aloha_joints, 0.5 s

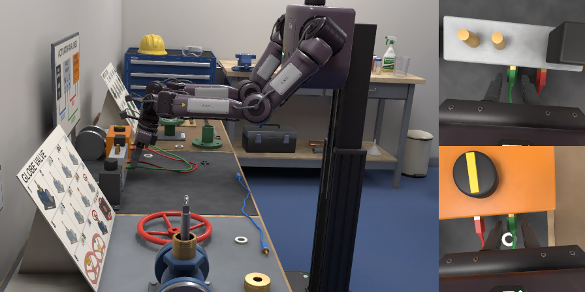R joints 28 -6 -5 65 20 -75 -13, 655 -174 65, 30 0 -95, -1 -100 0, 32. L joints 38 6 -24 58 -40 -69 60, 656 106 68, 31 -1 -95, -1 -100 0, 32. Torso joints 819. Base. Camera 578 1831 627, -11 -95 -28, -99 10 5
[0.665, 0.099, -0.424, 1.012, -0.704, -1.210, 1.039, 0.29, 0.494, -0.103, -0.091, 1.138, 0.352, -1.312, -0.225, 0.29, 0.819, 0.000, 0.000, 0.000]

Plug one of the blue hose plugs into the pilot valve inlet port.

[0.379, 0.053, -0.192, 1.510, -0.807, -1.588, 1.250, 0.26, 0.324, 0.037, -0.312, 1.536, 0.575, -1.528, -0.095, 0.29, 0.819, 0.000, 0.000, 0.000]
